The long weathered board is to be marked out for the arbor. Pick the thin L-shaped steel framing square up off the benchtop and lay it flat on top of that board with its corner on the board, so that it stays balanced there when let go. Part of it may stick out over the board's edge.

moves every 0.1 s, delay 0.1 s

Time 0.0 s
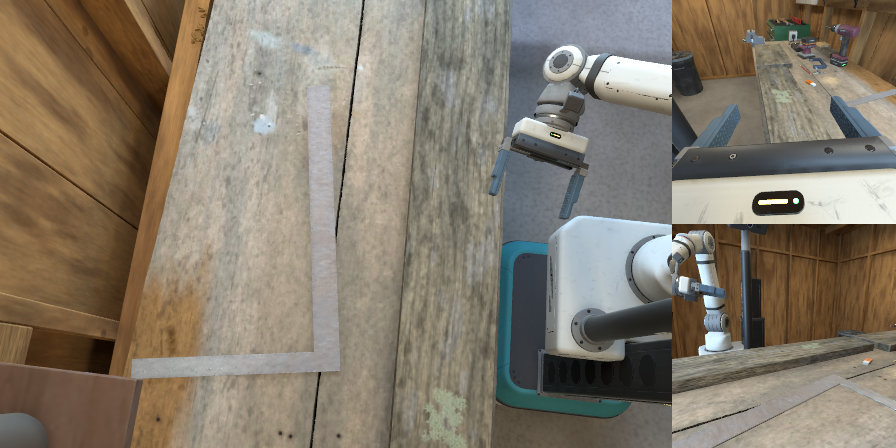C575 R577732316468518407405491531110e654671318

hold
R494504498504499499500
R484509496509497497500
R474515493514495495500
R466519492519494494500
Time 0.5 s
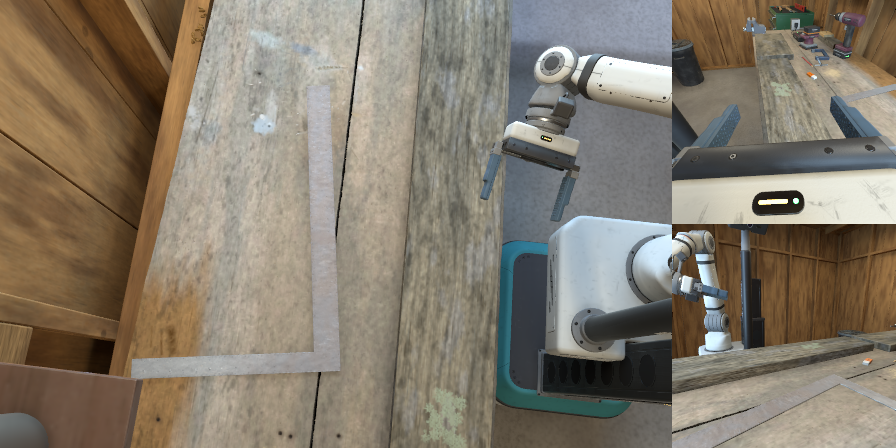C575 R572734315472527408404491527110e652671318

R461522491522494494500
R457523490523494494462
R455524489521494495500
R454524487518494496500
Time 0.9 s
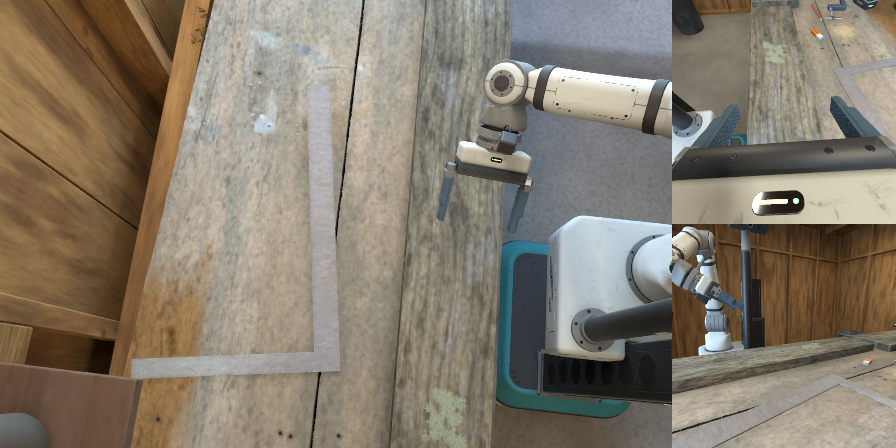C575 R555744311484556419401493515110e643674319

R455524486515495496500
R455523486513496497500
R456523485510496498500
R456523484508497498500
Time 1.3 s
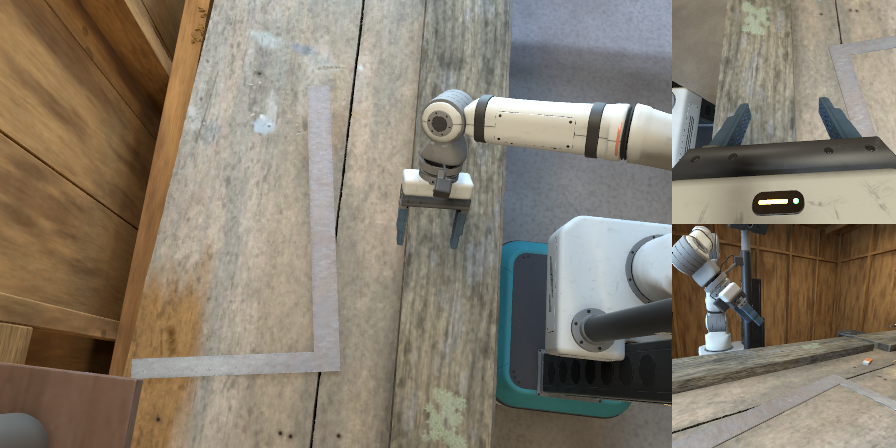C575 R536754304494573432400496506078e626680318

R456524483507497498500
R457525482506497498500
R458525481505497498500
R459526481504497499500
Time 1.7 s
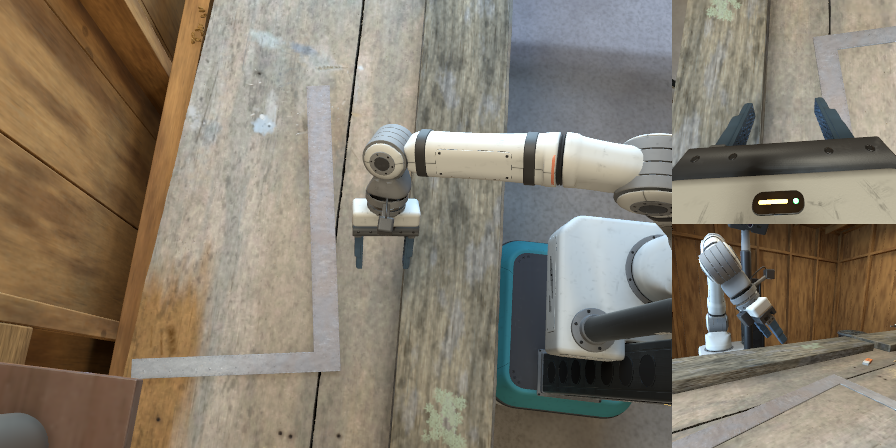C575 R517764297500580440400500500072e608692316

R462525482503498500500
R466523484503499500500
R472519486503499501500
R477516489502499501500
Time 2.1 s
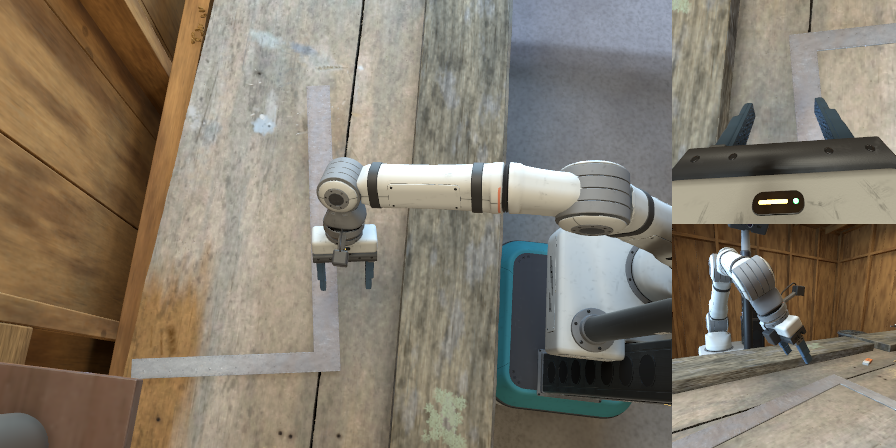C575 R502775289503583444400501497072e593707313

R486510493
R494505498
hold
hold
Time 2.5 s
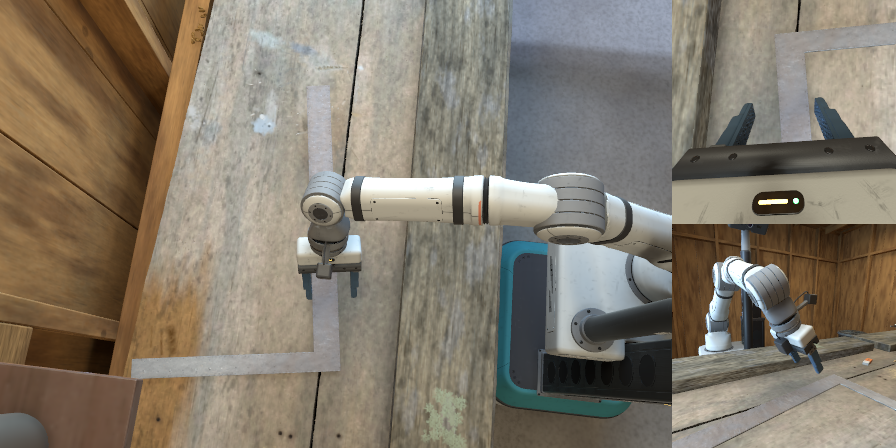C575 R497778287502584445400500496072e587715311

R500500498
R496506489
R492513480
R491523478
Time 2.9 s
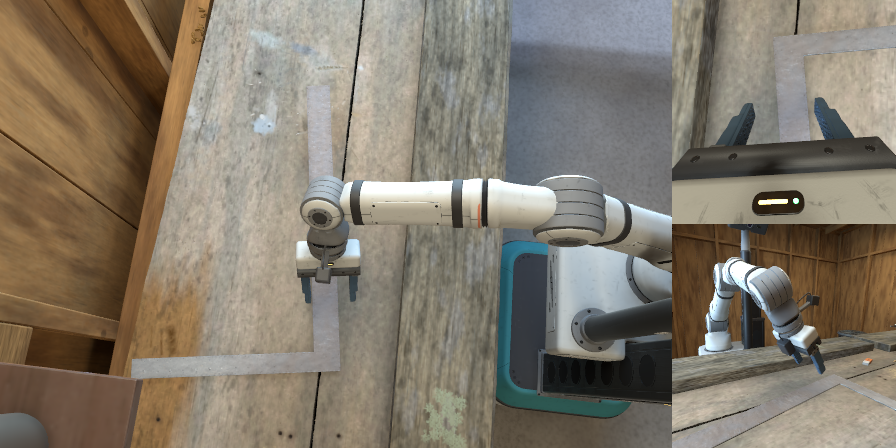C575 R495780284502584445400500496072e586716310

R493528483
R496526490500499500500
R498521496
R500512499
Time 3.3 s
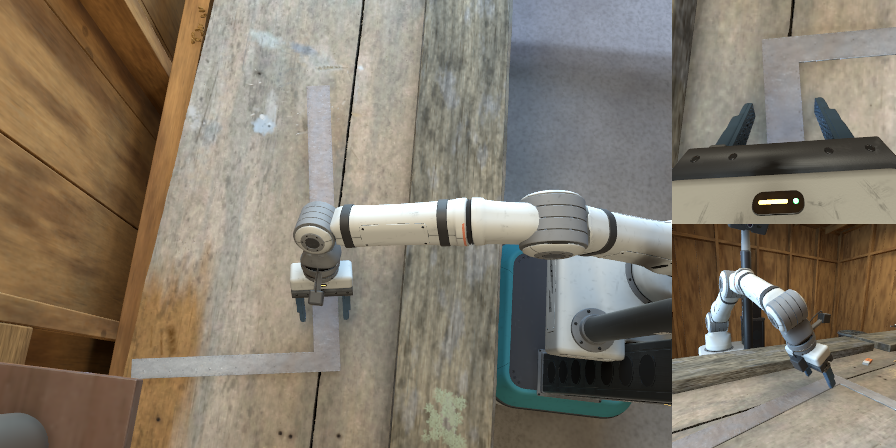C575 R493791277503584445400500495072e583722307

hold
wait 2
R500500501
R500501501
R500503500
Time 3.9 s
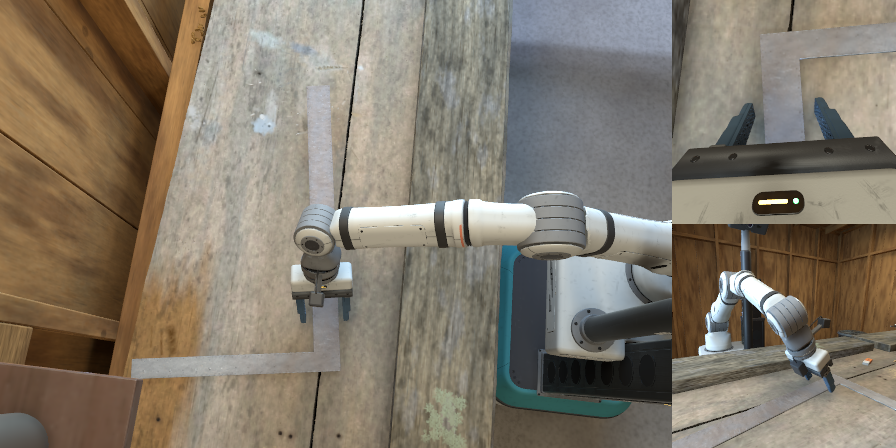C575 R493793277503584445400500495072e582723306

R500503500
R500503500
R500503500
R500504500
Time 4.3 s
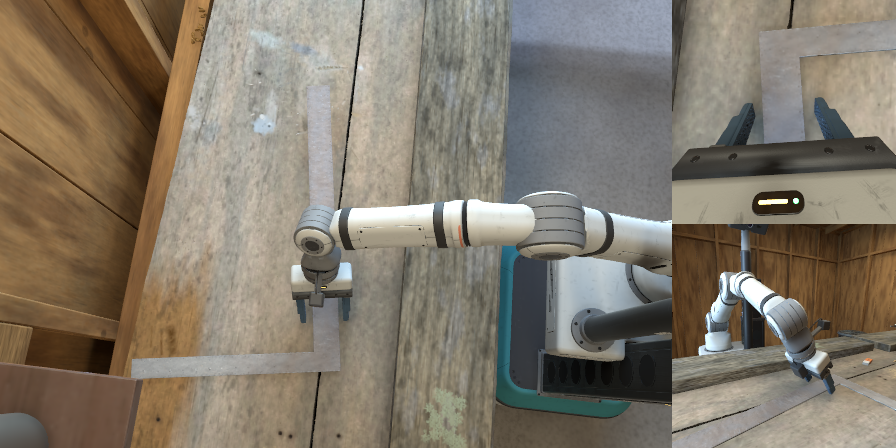C575 R493794277503584445400500495072e582723307

R500503500
R500500500
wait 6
R500501500
R500501500500500500465
hold
hold
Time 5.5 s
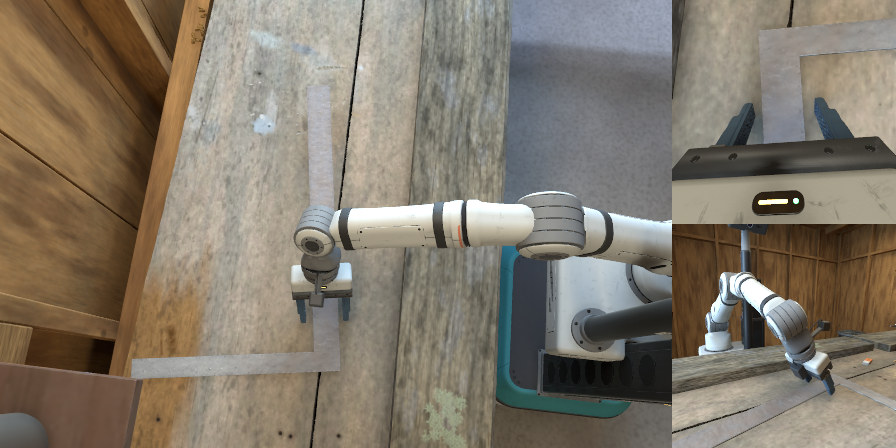C575 R493795277503584445400500495072e582724307

hold
hold
hold
hold
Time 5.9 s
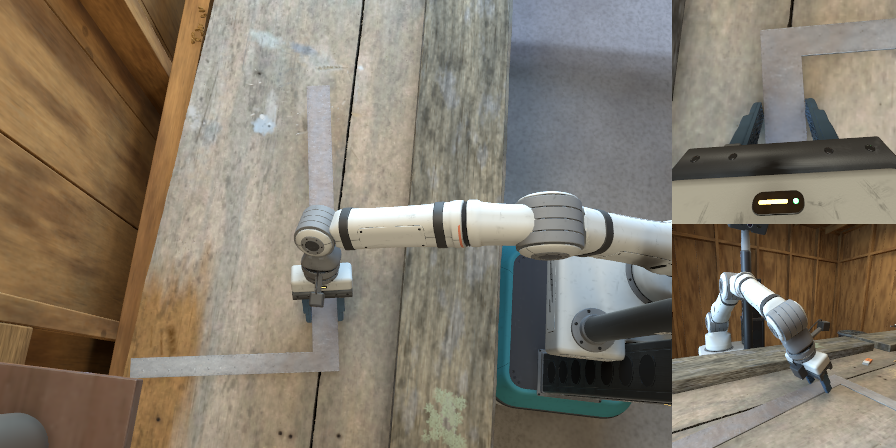C575 R493795277503584445400500495051e582724307

hold
R506501500
R513502500500498500500
R520502501500496500500
R523502502501495500500
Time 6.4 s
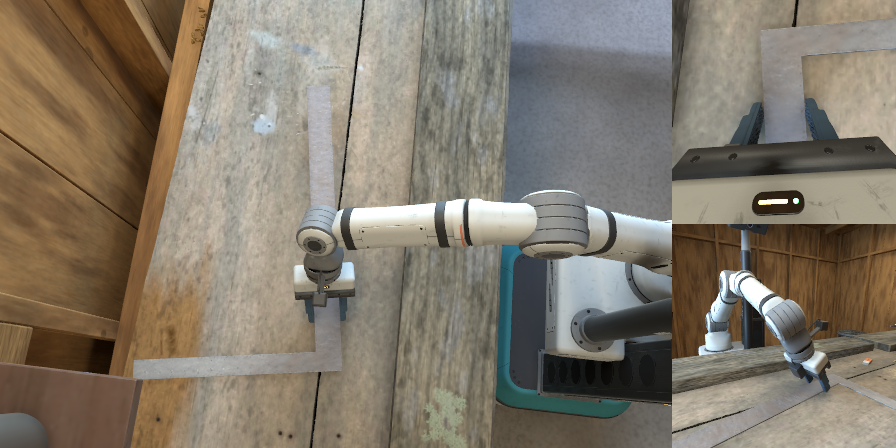C575 R495795277504584445400500493051e583721307

R527502502501494500500
R531502501500493499500
R530502501500493500500
R526502501501494500500
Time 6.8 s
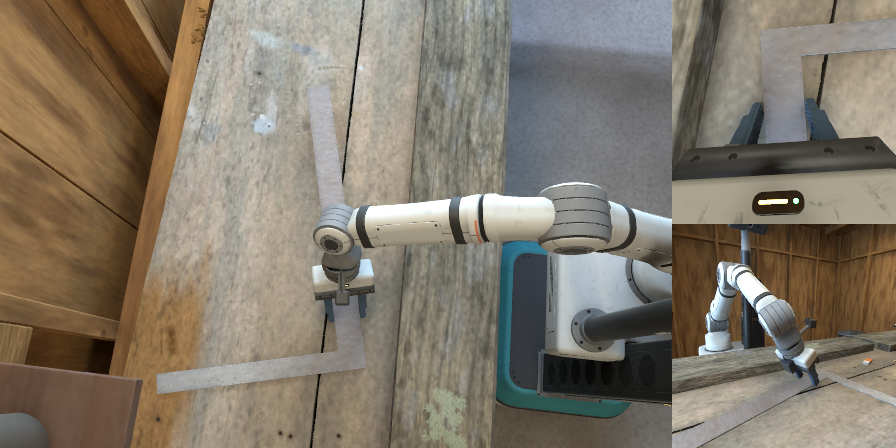C575 R505795278508584446401500485050e588713307

R521502501500495500500
R517501501
R511498501500499499500
R505494500499500498500
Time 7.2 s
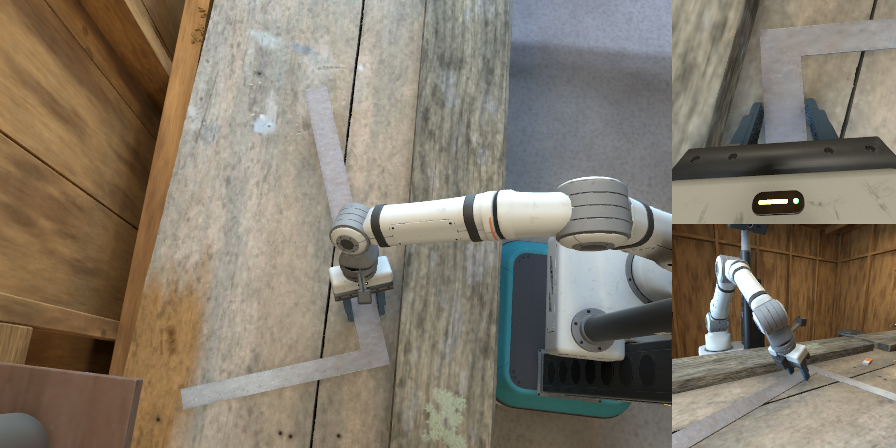C575 R514795279512584447402500478051e592707307

R501487499499500496500
R499482500498500494500
R499481500498500494500
R499483501498500495500
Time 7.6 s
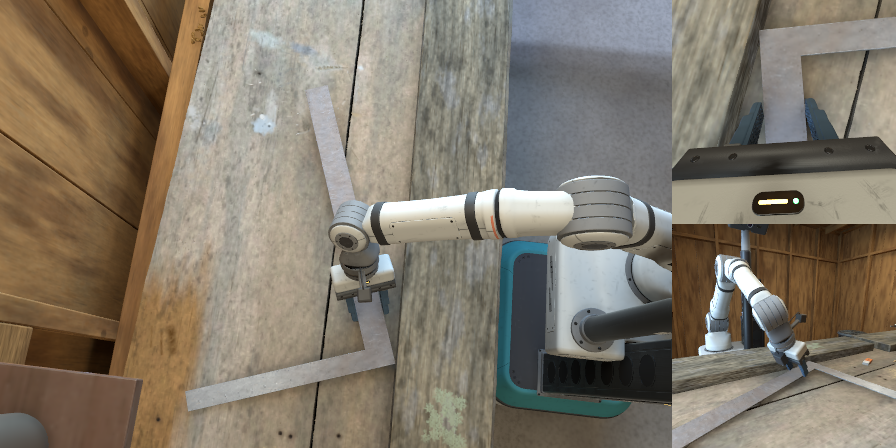C575 R515791279516582446403505478051e592707307

R500487501498500496500
R501489502498500498500
R504492502499499499500
R506495503499499500500
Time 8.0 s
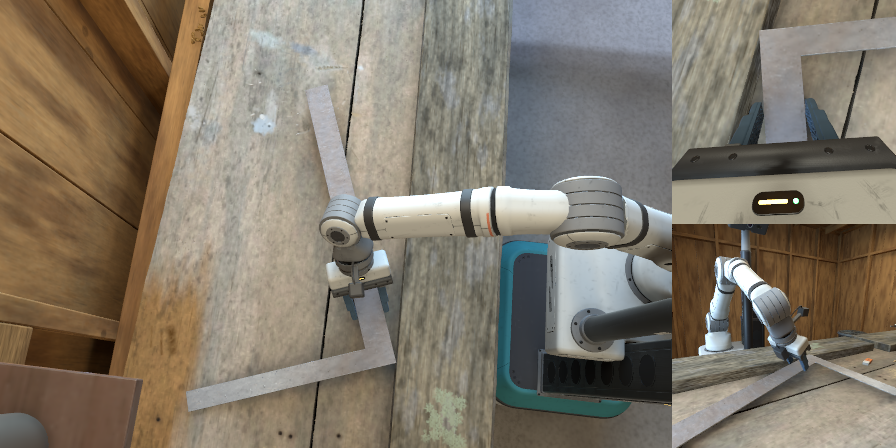C575 R515786279522580444403511477051e591709308

R508496503499498500500
R508497503
R507498502500499501500
R505499502500499501500
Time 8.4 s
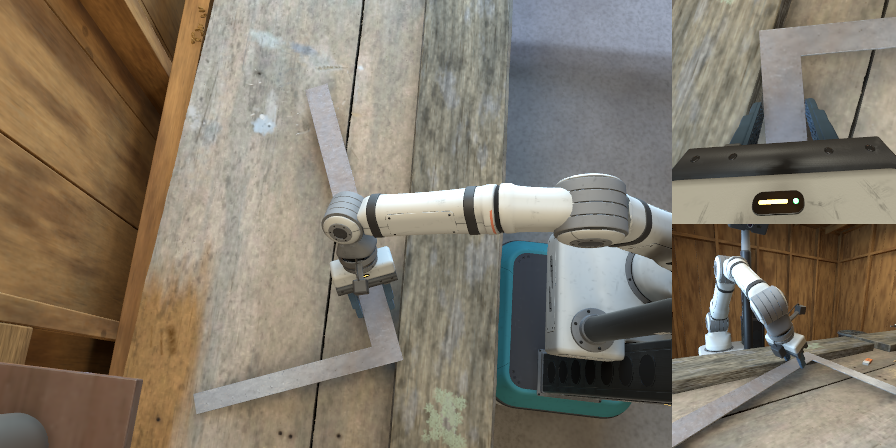C575 R518785280524579444404512475051e592708308

R502500501
R501501501
hold
hold
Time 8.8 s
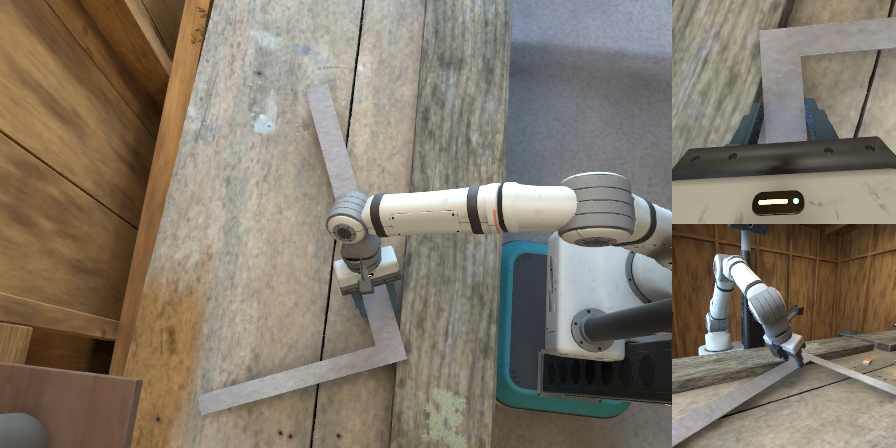C575 R519786281524579444404510474051e593706308

hold
R501500500500500500510
hold
hold
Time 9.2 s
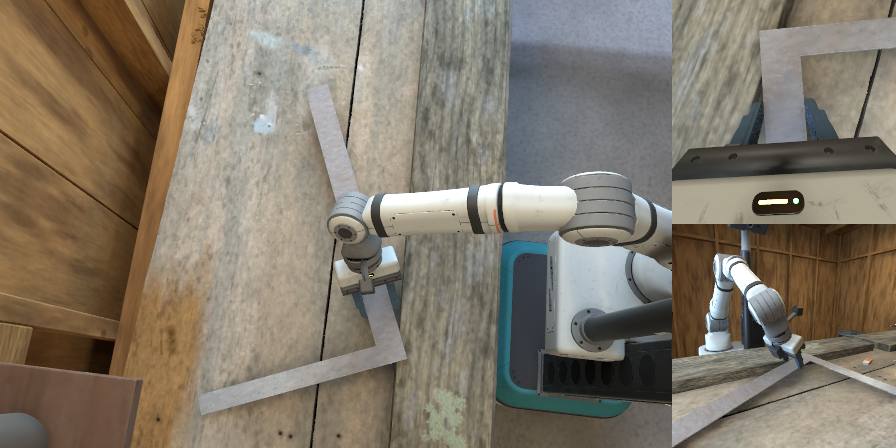C575 R519786280523580444404510474055e593706308

hold
R498500506501500498500
R496498515502499497500
R494498525503499495500
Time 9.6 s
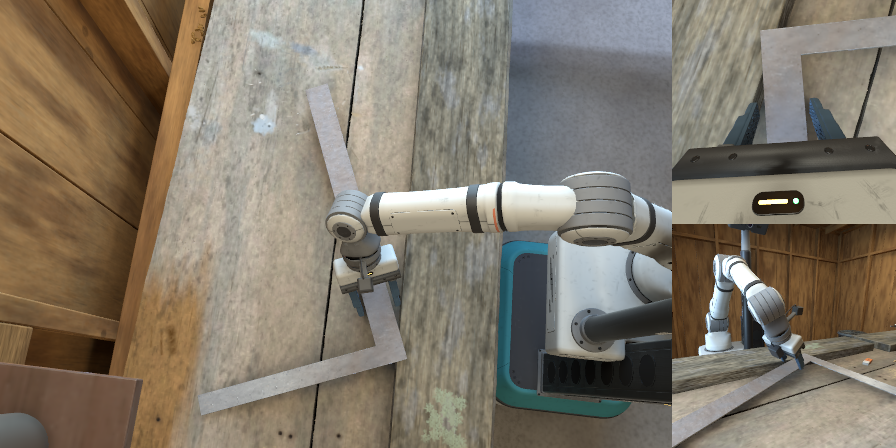C575 R519785282525580445404512474061e592707308

R492499532505499492500
R490501535507498489500
R489504536508498487500
R491507533507498488500
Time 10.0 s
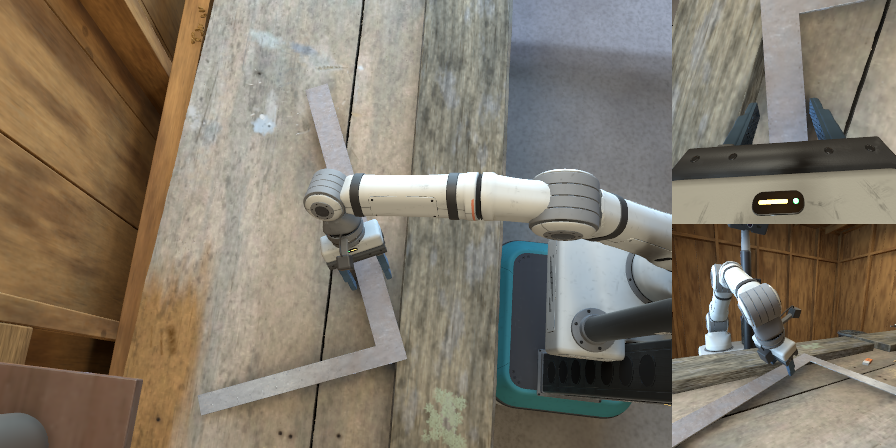C575 R515785296536580452407526473061e586717313

R494509529506499490500
R497510522504499494500
R501512513502499497500
R502509506
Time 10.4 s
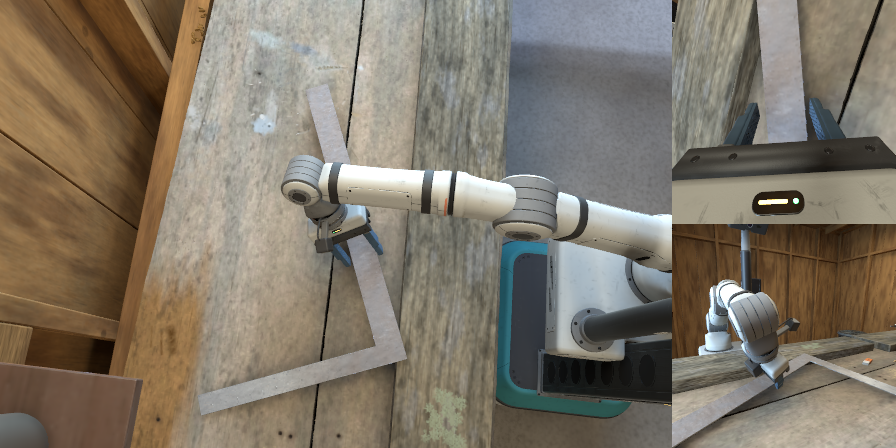C575 R513789307547578459412539474061e577736317

R502504502
R500501501
hold
hold
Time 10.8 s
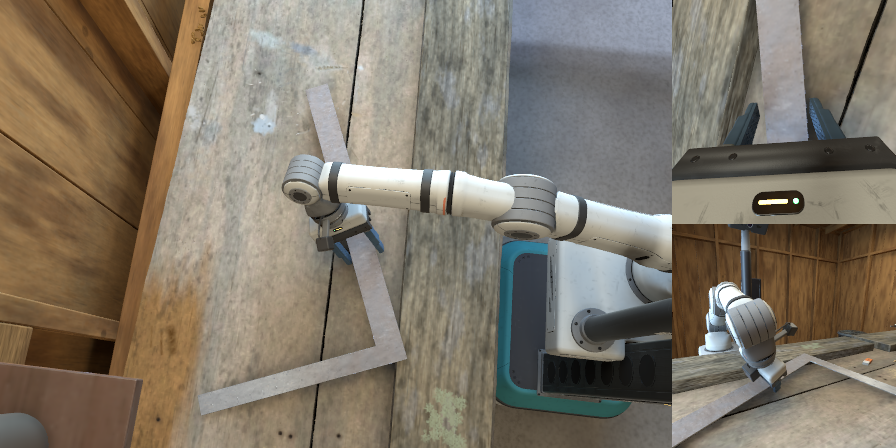C575 R513791308547578459412540474060e577737318

R500500500500500500477
hold
hold
hold
hold
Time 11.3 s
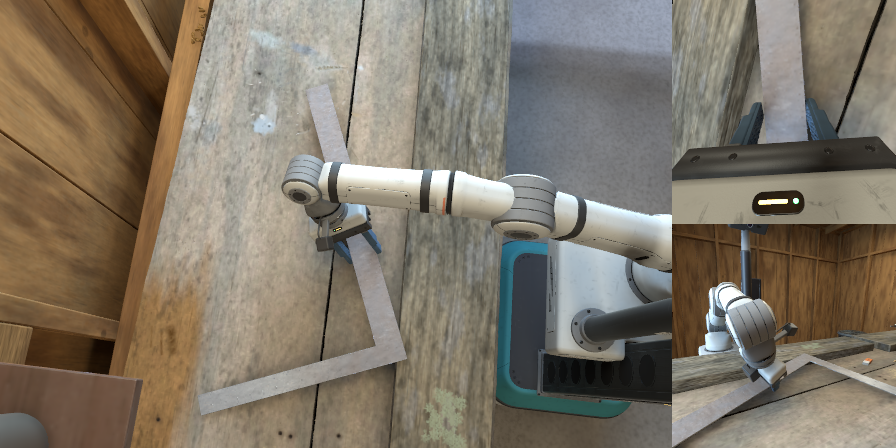C575 R513791308547578459412540474049e577737318

hold
R500499500
R501497500
R502493500
R503488500
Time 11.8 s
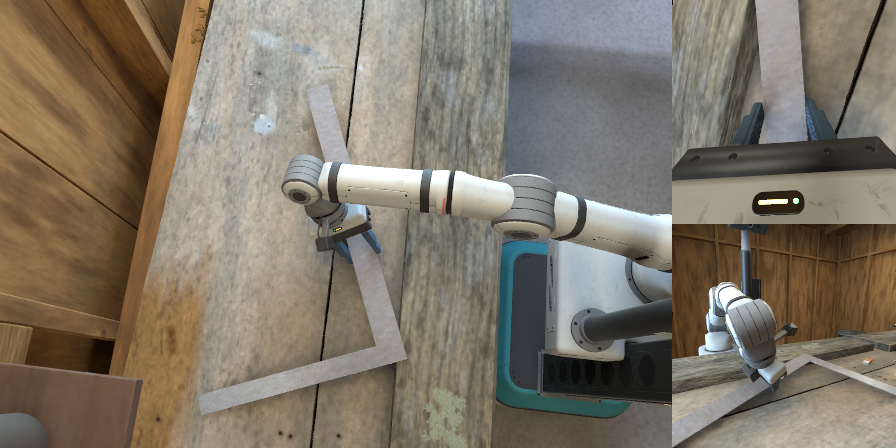C575 R513791308548578459412540474049e577737318

R503482500
R503479499
R502477500498500503500
R502479500
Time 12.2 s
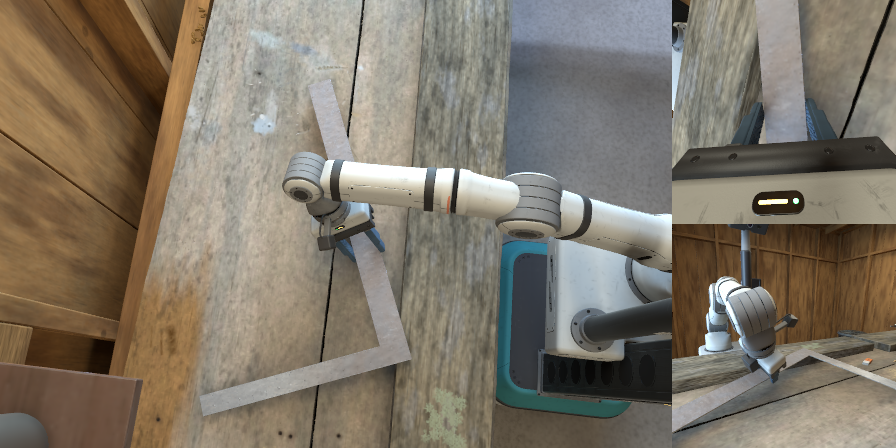C575 R515785308548578460413541475049e578734318

R502485501
R501490500
R500494500499500502500
hold
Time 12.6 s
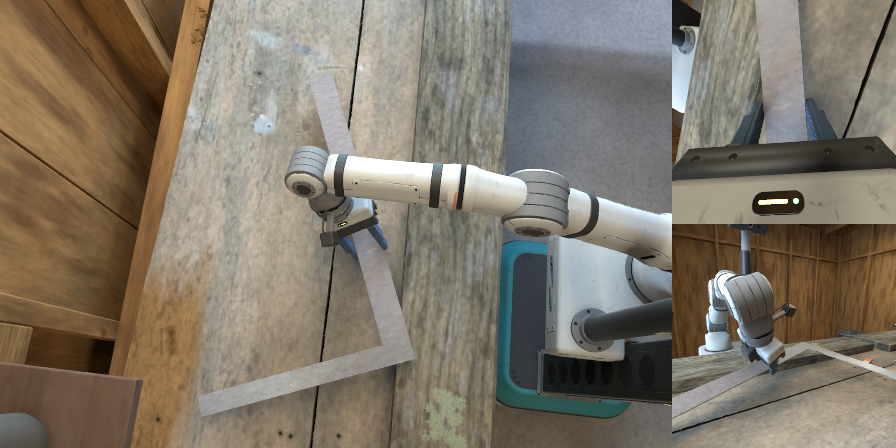C575 R516780308548578459412540474049e580730318

hold
hold
R507494500
R515492499
R523490498499502502500
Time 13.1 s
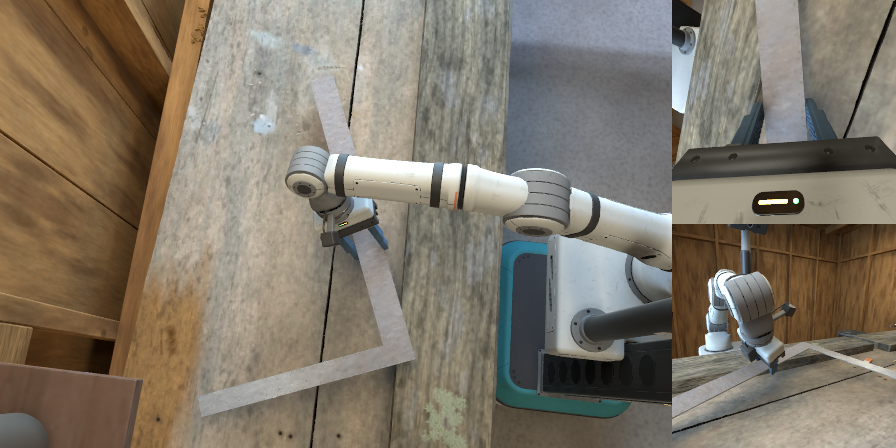C575 R517780308548578459412541474049e581728318

R527491498499504501500
R533491498500506500500
R538491497500508500500
R542492495500510499500
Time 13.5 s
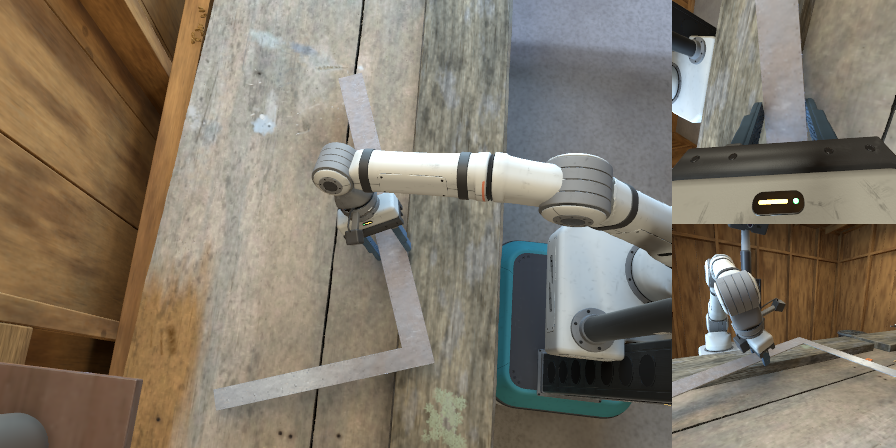C575 R528778307546577456411541480049e591710317

R544494495500511499500
R543496496500511499500
R542497496500510499500
R538500497500507499500
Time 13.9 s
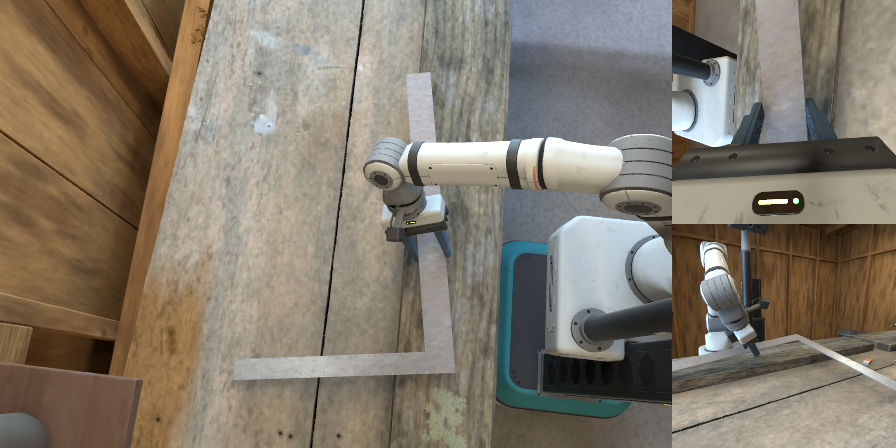C575 R547776305540576449411545497049e607693317

R533502497500505499500
R527504498500503500500
R521505498
R513506499
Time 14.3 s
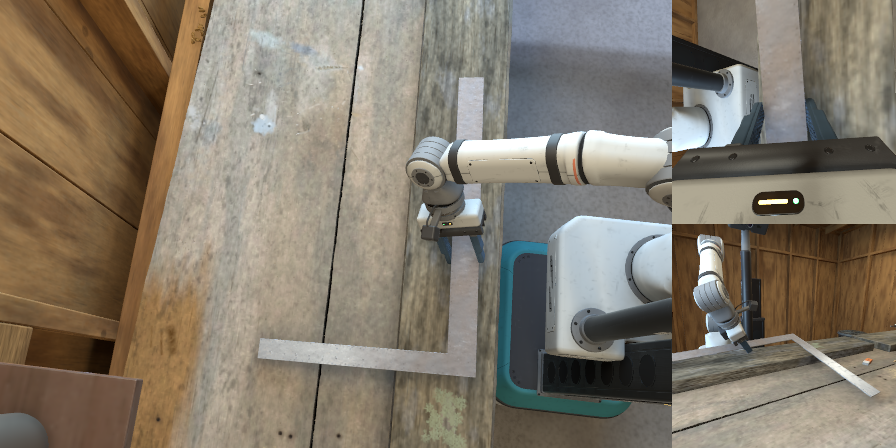C575 R562778303537575445412548506049e617685316

R507506500
R503503501
hold
R501498501500501501500
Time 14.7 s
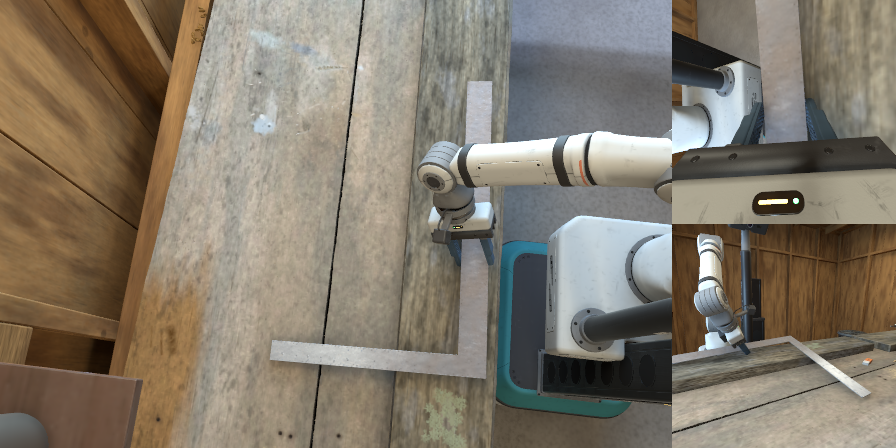C575 R566781303537575445412547506049e619684316

hold
hold
R500498501500500501506
R500498501500500502500
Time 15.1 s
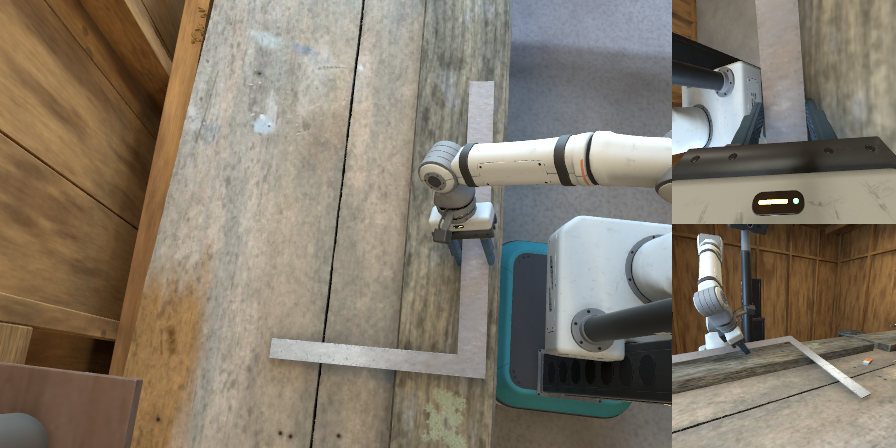C575 R566781303537575445412548506049e619684316

R500499501500500504500
R499499501500500506500
R498500501500500509500
R497504500501501511500
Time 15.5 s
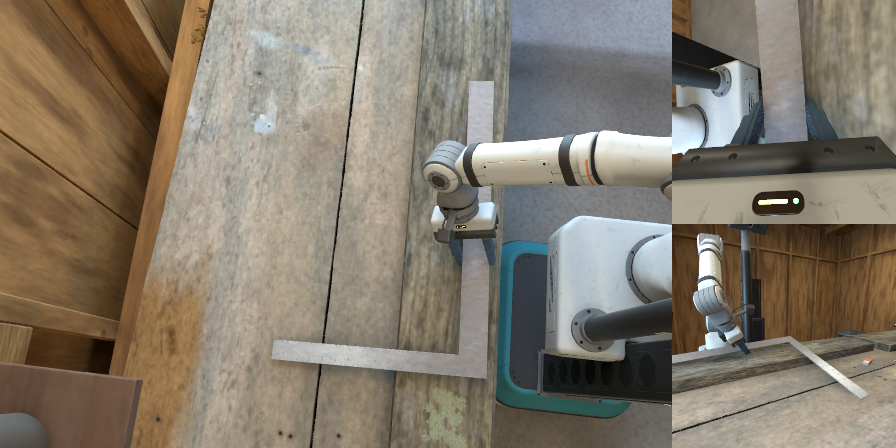C575 R566782303534577445410544506050e620683316

R496503500501501514500
R495503501500502517500
R494505501500502519500
R495505501500502519500
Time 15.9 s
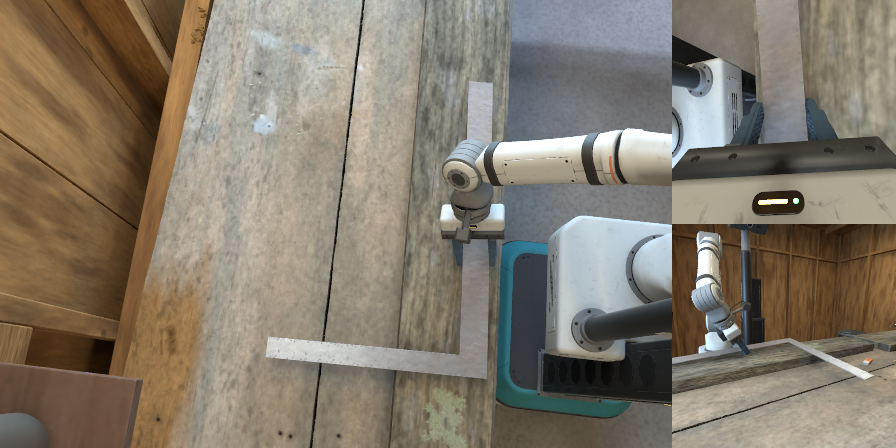C575 R566783303517582445404525508050e627680315

R496505501501501516500
R495505501501501514500
R495504501500501511500
R496503500500501507506
